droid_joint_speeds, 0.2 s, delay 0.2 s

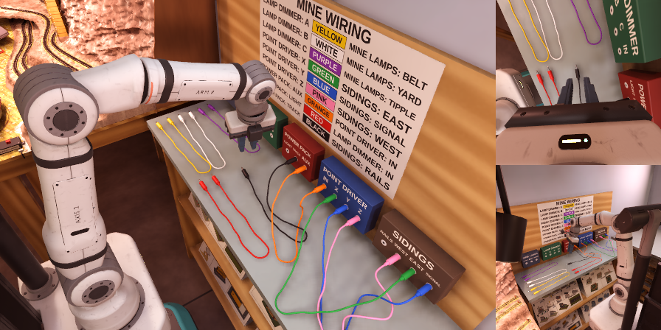R joints -4 6 105 16 66 -79, 508 88 116, 5 25 -97, 98 -22 -1, 21. Torso joints 311. Camera 150 -527 727, 36 62 -69, 86 -52 -2

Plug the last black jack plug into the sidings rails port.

[0.00, 0.03, 0.02, 0.00, -0.03, -0.04, 0.81, 0.000]
